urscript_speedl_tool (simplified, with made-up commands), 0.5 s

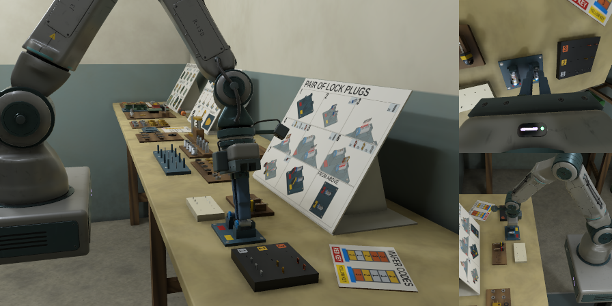R 25 283 782, 8 95 -29, 27 -30 -92, 12. Camera 331, 0 22 98, 100 0 0

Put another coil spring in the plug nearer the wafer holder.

speedl(in_tool([-0.008, -0.064, -0.062, 0.13, -0.01, 0.00]), a=5)
rq_move(228)
